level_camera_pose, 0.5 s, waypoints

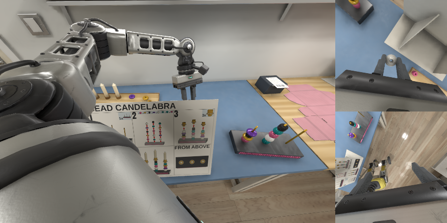R 437 -3 -76, 0 100 0, 72 0 -70, 110. L 94 355 379, 16 91 -39, -91 -1 -41, 29. Base. Head 44 48. Camera 520, 0 74 67, 100 0 0
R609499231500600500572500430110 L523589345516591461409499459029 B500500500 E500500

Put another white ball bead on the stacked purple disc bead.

L569587328527591468425500434020
